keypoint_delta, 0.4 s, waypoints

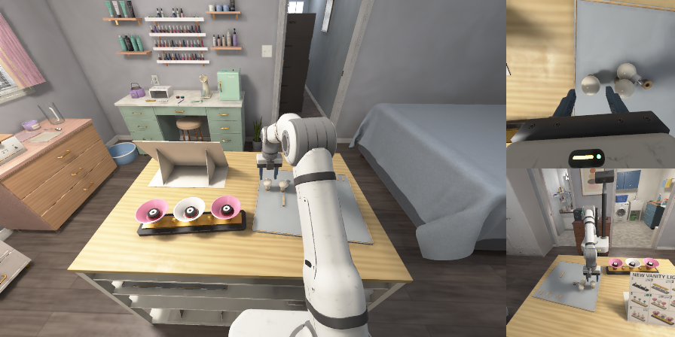R 72 598 674, 0 100 0, 100 0 6, 57. Base. Camera 1514, 0 63 78, 100 0 0

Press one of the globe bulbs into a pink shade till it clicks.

R499537501501500500501500499 B500500500
